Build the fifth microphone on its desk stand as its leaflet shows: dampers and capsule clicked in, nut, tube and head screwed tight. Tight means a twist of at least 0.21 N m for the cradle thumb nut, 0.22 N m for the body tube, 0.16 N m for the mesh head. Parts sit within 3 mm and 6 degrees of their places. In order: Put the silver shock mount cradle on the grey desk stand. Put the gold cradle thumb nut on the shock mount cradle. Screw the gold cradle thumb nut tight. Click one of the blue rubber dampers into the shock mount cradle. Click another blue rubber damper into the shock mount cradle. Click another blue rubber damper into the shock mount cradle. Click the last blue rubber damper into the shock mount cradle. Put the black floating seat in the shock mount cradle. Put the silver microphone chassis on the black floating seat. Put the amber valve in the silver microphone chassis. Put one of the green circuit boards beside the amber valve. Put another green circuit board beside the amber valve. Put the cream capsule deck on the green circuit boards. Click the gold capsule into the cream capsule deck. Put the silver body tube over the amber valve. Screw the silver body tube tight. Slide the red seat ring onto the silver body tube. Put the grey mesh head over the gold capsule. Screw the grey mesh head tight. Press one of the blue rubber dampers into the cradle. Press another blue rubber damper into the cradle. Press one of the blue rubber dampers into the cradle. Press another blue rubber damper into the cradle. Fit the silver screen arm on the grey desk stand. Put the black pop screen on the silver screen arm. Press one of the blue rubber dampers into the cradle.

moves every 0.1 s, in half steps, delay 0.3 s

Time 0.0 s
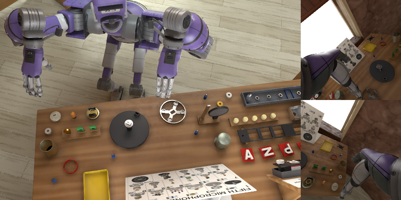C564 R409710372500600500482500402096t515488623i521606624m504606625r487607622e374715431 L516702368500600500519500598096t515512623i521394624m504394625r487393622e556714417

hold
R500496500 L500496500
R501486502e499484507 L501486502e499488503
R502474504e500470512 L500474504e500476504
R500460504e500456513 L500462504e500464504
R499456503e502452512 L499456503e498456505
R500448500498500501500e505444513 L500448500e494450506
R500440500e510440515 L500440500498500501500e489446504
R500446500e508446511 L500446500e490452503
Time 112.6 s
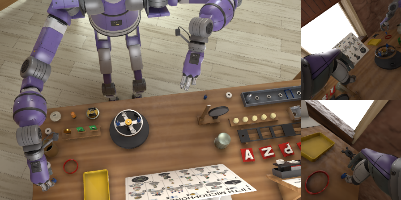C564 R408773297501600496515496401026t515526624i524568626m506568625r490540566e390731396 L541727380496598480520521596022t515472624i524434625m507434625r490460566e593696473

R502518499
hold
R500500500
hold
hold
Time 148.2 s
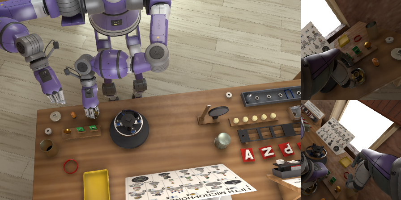C564 R422727362510598482547479414013t517527606i517567608m506543574r490540566e346698437 L441772374500600503486497599048t514485624i524422625m506421625r490460566e513715401

hold
hold
L502516499e500522504
L502532499e500542509
L502534499e501546511
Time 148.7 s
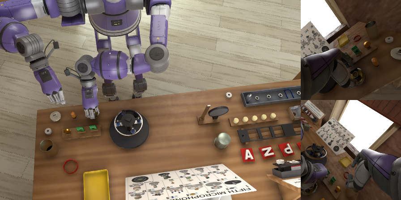C564 R422727362510598482547479414013t517527606i517567608m506543574r490540566e346698437 L441773373499600503486497599048t514485624i524422625m506421625r490460566e513715401

L500526500e500534509
R500500500 L500514500e500518504
hold
hold
hold
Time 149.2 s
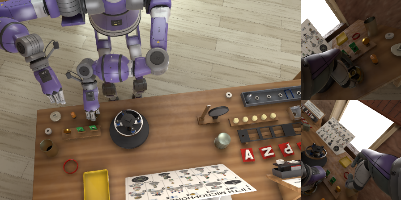C564 R422727362510598482547479414013t517527606i517567608m506543574r490540566e346698437 L441778373500600503486497599048t514485624i524422625m506421625r490460566e513723403

hold
Lt501497500i500503500m500502500
Lt501495500i500505500m500505500
hold
Lt500496500i500504500m500505500
Lt500497500i500504500m500504500
Lt500497500i500504500m500504500
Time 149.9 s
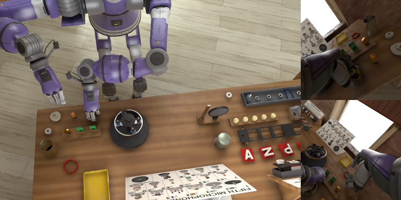C564 R422727362510598482547479414013t517527606i517567608m506543574r490540566e346698437 L441779373500600503486497599044t515482624i524424625m506423625r490460566e513724403

Lt500497500i500504500m500499500
Lt500501500i500501500m500499500
Lt500493499i499503500m500504499r500500499
Lt501485497i499507499m500508498r500500497
L501498502t502479495i498510498m500511497
L501486502r500500497e501504502
L500470500502502499500t502479494i499511497m500512496r500500497e504498500
L505444497500514500500i499512497m500510497e517478493
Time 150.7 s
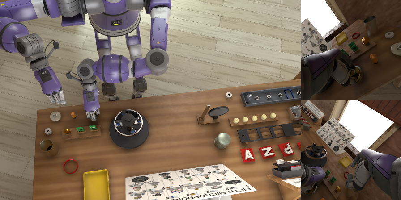C564 R422727362510598482547479414013t517527606i517567608m506543574r490540566e346698437 L441779373500600502486498599033t515477624i524430626m506428625r490460564e513724403

L516420491500528500500r500500497e542456489
L540408481500544500500t501480495e575444491
L560408472502554499500m499510497r500499497e600444500
L580420463502558499500e617460514
L592434459500556500500e616474525
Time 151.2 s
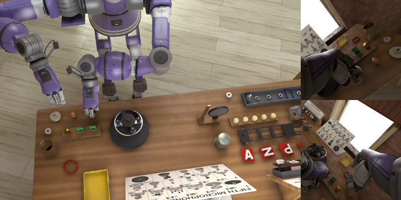C564 R422727362510598482547479414013t517527606i517567608m506543574r490540566e346698437 L442768373500600503496497600031t515476624i524430625m507430625r490459560e517720402

L600448454500540500500r500499498
L604454452501524502500
L598462454501512502500
L589472458500504500500
L571488468
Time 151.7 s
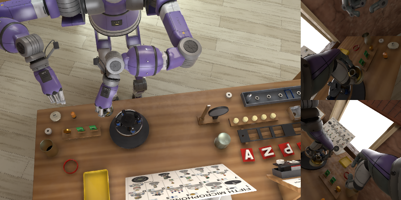C564 R422727362510598482547479414013t517527606i517567608m506543574r490540566e346698437 L466748362502600502542497590031t515477624i524431625m506430625r490458557e549709408

L544506481
L520510491
hold
hold
L500498500
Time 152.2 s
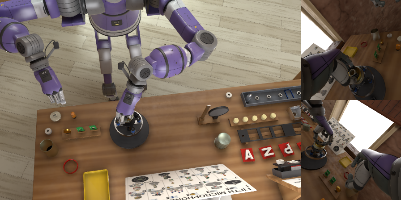C564 R422727362510598482547479414013t517527606i517567608m506543574r490540566e346698437 L483744354501600502546497589031t515477624i524431625m506430625r490458556e558709413

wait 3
L500502500
L500506500497500499500
L498510501495500498500
L498510501493500499500
L500512500
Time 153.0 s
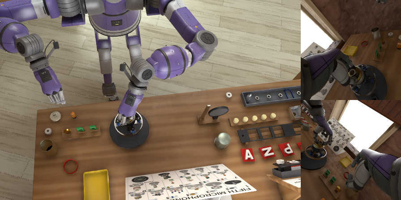C564 R422727362510598482547479414013t517527606i517567608m506543574r490540566e346698437 L484745354502600502545497589031t515477624i524431625m506430625r490458556e558709413

L502512499
L500512500
L500512500e500498500
L500512500
L500510500
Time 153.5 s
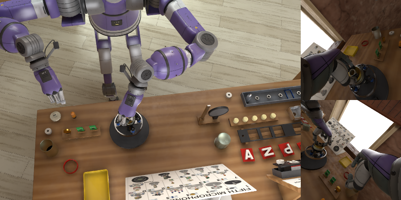C564 R422727362510598482547479414013t517527606i517567608m506543574r490540566e346698437 L484748354502600499545500589031t515477624i524431625m506430625r490458556e559711414

L500510500
L500498500
hold
hold
L500500500
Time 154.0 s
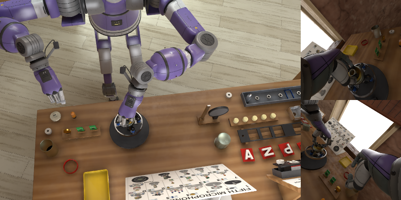C564 R422727362510598482547479414013t517527606i517567608m506543574r490540566e346698437 L484750354502600498545501589031t515477624i524431625m506431625r490458556e559711414

hold
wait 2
Rt501498503i500503504m500500503
Rt501489513i500514514m499503520
Rt500475518i502528517m498524542
Rt499469513i504531510m499547544
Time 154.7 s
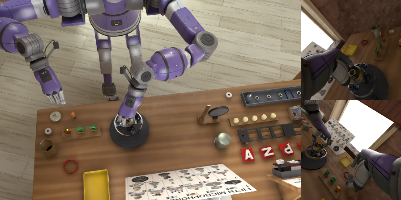C564 R422727362510598482547479414014t517527607i517568609m506543575r490540566e346698437 L484750354502600499545500589031t515477624i524431625m506431625r490458556e559711414

Rt499473504i506522502m501558529
Rt498485499i505510499m502536509
Rt498493498i503504499m501520500
hold
hold
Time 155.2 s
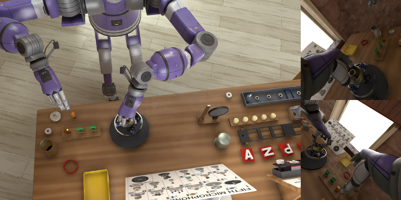C564 R422727362510598482547479414096t516490624i522605624m506599626r490540566e346698437 L484750354502600499545500589031t515477624i524431625m506431625r490458556e559711414

Rt500499500
hold
hold
hold
R495528512503490501500t500502500i500499500m500497500 Lt501482495i499510497m500507498r500499500
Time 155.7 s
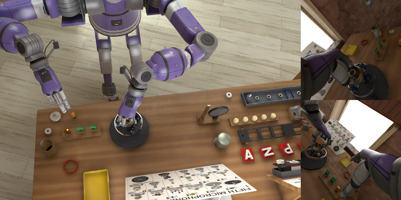C564 R422727362510598482547479414096t515487623i523604625m506606625r490540566e346698437 L484750354502600499545500589031t515477624i524431625m506431625r490458556e559711414

R491560521506476503500t500507501i500493500m500492500 Lt500492498i500504499m500503499
R489594526511456508500t500512501i500490500m500487500 Lt500501500i500499500m500499500r500501500
R490616524514440513500t500515501i501492499m500487500 Lt500501500i500499500r500501500
R492630518514432517500t500514500i501491499m500487500 Lt500501500i500498500m500498500
R497630511511432517500t500513500i500488500m500487500 L502496499t500502500i500498500m500498500
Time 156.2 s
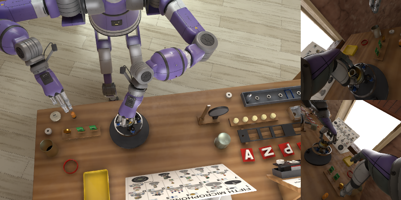C564 R421735365510598486557482419092t515492624i523598626m506601625r490540566e345700439 L484750354502600499545500589032t515477624i524430625m506430625r490457556e559711414

R498608505509446513500t500514500i500487500m500488500 L508474502t500504500i500495500m500496500
R499582503505464509500t500513500i500487500m500488500 L521452509498498501500t500505500i500494500m500495500r500501505
R501544502501482506500t500511500i500488500m500489500 L554444528495494503500i500496500
R501518502t500499500i500499500m501500500 L590448544491488505500t500502500r500501505
Rt500503500i500498500m500498500r500500499 L616456553490484508500r500501505e595484590
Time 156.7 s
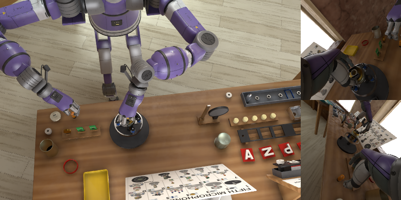C564 R419765369502600500591498459051t515514624i524580625m506580625r490540566e348704433 L485747354502600498545500589041t515481624i524426625m506426625r490458556e559710414

Rt499500500i500498500m500498500r500500501e500492500 L623464558490482508500r500501505e595486608
Rt500504500i500495500 L621468559489482506500e585488618
Rt500501500i500499500m500500501r500500501 L620470557489482506500e575488630
Rt501508499i500497500m500497500r500500499 L622472556489482506500e565486640
Rt500502500i500499500m500498500 L617472555489484504500
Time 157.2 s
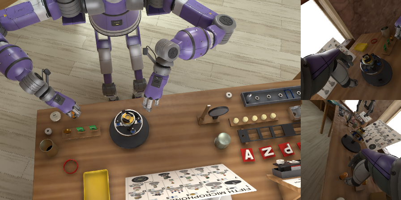C564 R419769369500600500593500463036t515521624i524571625m506572625r490540566e349704430 L512734367498599489532512594046t515484624i524423625m506423625r490460565e582706438

Rt500504499i500498499m500497499 L596476546492488502500
Rt500499500i500499500m500499500 L573482533496492502500
Rt500499500i500500501r500500501 L539490517
Ri500501501
L502500499500500500500
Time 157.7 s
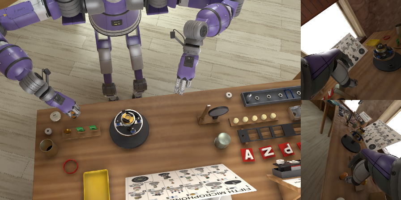C564 R419769370500600500593500463029t515526624i524569625m506570625r490540565e349704430 L537728379496598480520521596046t515484624i524423625m506423625r490460566e592703465

hold
hold
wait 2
R500524500
R500546500501500497500
R501548502
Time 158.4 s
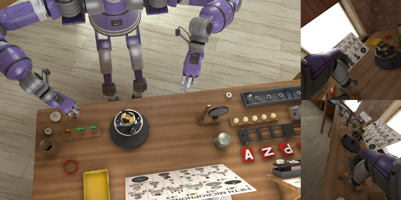C564 R419769370500600500593500463030t515525624i524570626m506569625r490540566e349704430 L541727380496598480519521596046t515484624i524423625m506423625r490460566e593702471

R500536500
R500520500
hold
hold
hold
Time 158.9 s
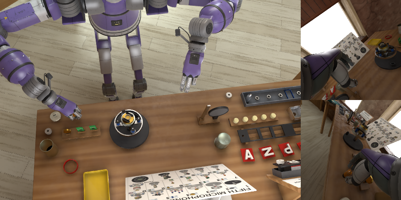C564 R419778370501600500593499464030t515525624i524570626m506569625r490540566e350706428 L541727380496598480519521596046t515484624i524423625m506423625r490460566e593702471

hold
Rt500504500i500493499m500495500
hold
Ri500494500m500495500
Rt500503500i500496500m500495500
Rt500503500i500496500m500495500
Rt500503500i500495500m500495500
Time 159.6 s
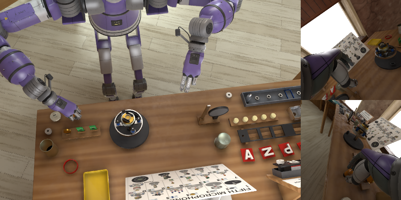C564 R419779370501600500593499463021t515528624i524563625m506565625r490540566e350706428 L541727380496598480519521596046t515484624i524423625m506423625r490460566e593702471

Rt500503500i500495500m500495500
Rt500499500i500499500m500495500
Ri500501500m500495500
Rm500495500
Rt500505499i499497499m500499499r500500499
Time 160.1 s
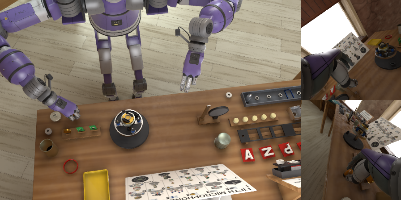C564 R419779370501600500593499463013t515530624i524559626m506557626r490540566e350706428 L541727380496598480519521596046t515484624i524423625m506423625r490460566e593702471

Rt500510498i499494498m500499498r500500497
R500492500t500509498i499495499
R500478500t501508498m500498499r500500497
R516460496t501509498i499494499m500496499r500500497
R540444490i499494498m500496498r500500497
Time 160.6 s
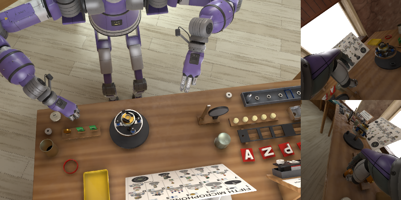C564 R419779370501600500593499463011t515531624i524558625m506555625r490540565e350706428 L541727380496598480519521596046t515484624i524423625m506423625r490460566e593702471

R567436484t501510498i499493498m499495498r500500497
R588432477r500501497
R600436475e547476427
R608434473m500497499r500501497
R606438474
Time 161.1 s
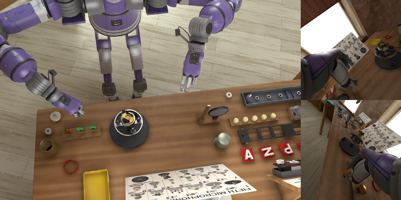C564 R431765367501600500593499463009t515532624i524558626m506554625r490540559e353704422 L541727380496598480519521596046t515484624i524423625m506423625r490460566e593702471

R608438473
R604440473498500501500i498492497m500498499r500501499e578468430
R606438474e584460436 Le500500500
R605442475e586464444
R602446474e588468452
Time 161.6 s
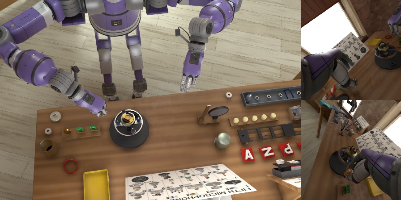C564 R456750361500600501593500463009t515532624i524558626m506554625r490541557e366698406 L541727380496598480519521596046t515484624i524423625m506423625r490460566e593702471

R584468479t502511497i498492497m500497499r500501500e577480462
R560486485m500498499
R532504492t502512496m500497498
R511506496t502510497m500498499
R502502499
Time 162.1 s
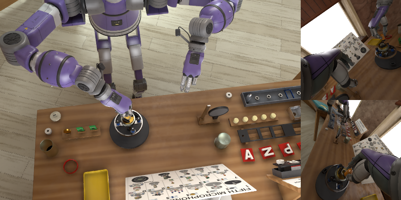C564 R481738354499600500593501463009t515532624i524558626m506554625r490543556e388690392 L541727380496598480519521596046t515484624i524423625m506423625r490460566e593702471

hold
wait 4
R500502500502500499500
R500506500504500498500
R499510498504500495500
R497512499503500494500
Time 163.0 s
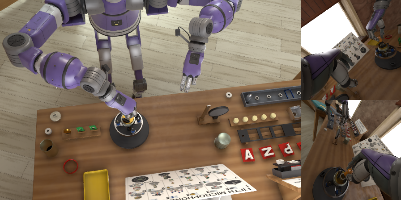C564 R483739354500600500593500463009t515532624i524558626m506554625r490543556e392690390 L541727380496598480519521596046t515484624i524423625m506423625r490460566e593702471

R497514499503500494500
R500512500
R500510500
R500512500m500499500
R500514500
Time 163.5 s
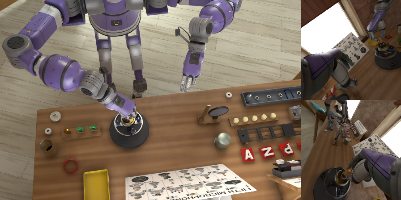C564 R483741354504600503593497463009t515532624i524558626m506554625r490543556e391693390 L541727380496598480519521596046t515484624i524423625m506423625r490460566e593702471

R500512500
R500512500
R500512500
R500510500
R500500500t502511497i498491497m500498499
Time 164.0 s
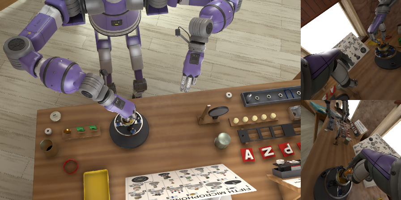C564 R483744354504600503593497463009t515532624i524558626m506554625r490543556e391694390 L541727380496598480519521596046t515484624i524423625m506423625r490460566e593702471

Rt502512497i498490497
hold
Ri498490496
hold
hold
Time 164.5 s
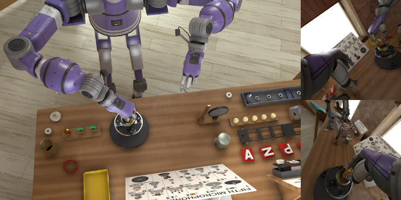C564 R483745354504600503593497463009t515532624i524558626m506554625r490543556e391695390 L541727380496598480519521596046t515484624i524423625m506423625r490460566e593702471

Rt502508498i498493498
Rt500502500i499498500m500499500
Rt500499500i500501500m500501500
Rt500499500i500501500m500502500
Rt500498500i500502500m500503500
Rt500498500i500502500m500503500
Rt500494500i500507499m500509500r500499502
Ri500507499m500510500r500499505
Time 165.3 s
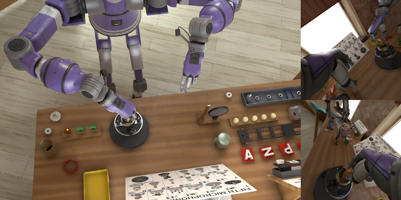C564 R483745354504600503593497463012t515530625i524560626m506555625r490543556e391695390 L541727380496598480519521596046t515484624i524423625m506423625r490460566e593702471

Rt500498500r500499505
Rr500499505
Rr500499505
Rr500499504
Ri499500500r500499503
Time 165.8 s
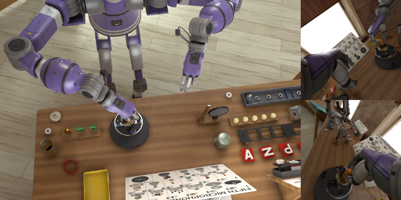C564 R483745354504600503593497463027t515525625i524567625m506566625r490542561e391695390 L541727380496598480519521596046t515484624i524423625m506423625r490460566e593702471

hold
R500492500
R500470500
R496450500500506500500
R477456499497530499500
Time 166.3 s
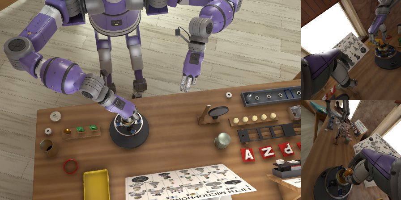C564 R483745354504600503593497463027t515526625i523568625m506567625r490540566e391695390 L541727380496598480519521596046t515484624i524423625m506423625r490460566e593702471

R459476500497556499500
R453494501497570499500e463464525
R456502499497574499500e474472519
R461508499496574500500e491480509
R460512497496576500500e501490502
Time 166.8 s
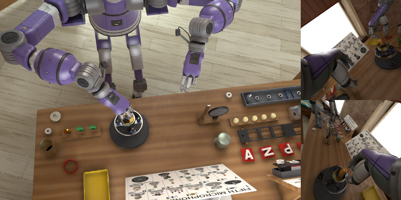C564 R476737353505600500576496435027t515526625i523568625m506567625r490540566e385687394 L541727380496598480519521596046t515484624i524423625m506423625r490460566e593701471

R455510497496574500500e508492498
R444518498496568502500e502496499
R420536496499542503500e467514515
R403556494501516502500e432532535
R406580494e432546537
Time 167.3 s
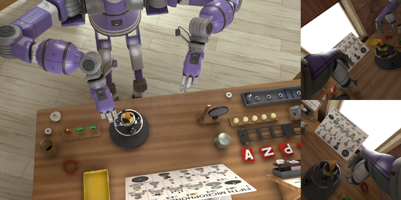C564 R464739353503600493522493403027t515526625i523568625m506567625r490540566e384685395 L541727380496598480519521596046t515484624i524423625m506423625r490460566e593702471

R428592498e447550531
R459588500e472544515
R482570501
R496536500
R500512500
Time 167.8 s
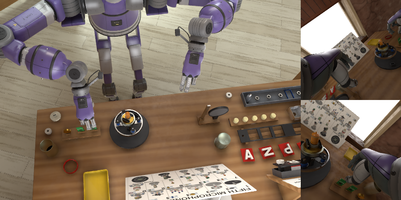C564 R446757352502600493515493401026t515526625i523568625m506567625r490540566e371693402 L541727380496598480519521596046t515484624i524423625m506423625r490460566e593702471

hold
hold
hold
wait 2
R498516501500502500500t500505500i500498500m500497500
R498530501t500506500i500496500m500495500
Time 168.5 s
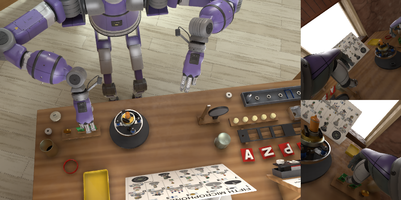C564 R444763351501600493515493401026t515526625i523568625m506567625r490540566e370697402 L541727380496598480519521596046t515484624i524423625m506423625r490460566e593702471

R498534501
R498526501i500496500
R498514501t501504499i500499500
Rt501509497i500497499m500497498r500500498
Rt500501500i501500500m501500500r500500501
Rt500497501i500499501r500500501
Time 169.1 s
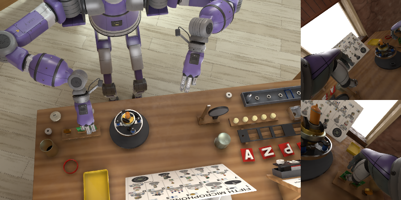C564 R444769352501600493514493401016t515532625i523563625m506562625r490540566e371700402 L541727380496598480519521596046t515484624i524423625m506423625r490460566e593702471

Rm500501501r500500501
Ri500499500
Rt500499500
hold
Rt500504500i500497500m500498500
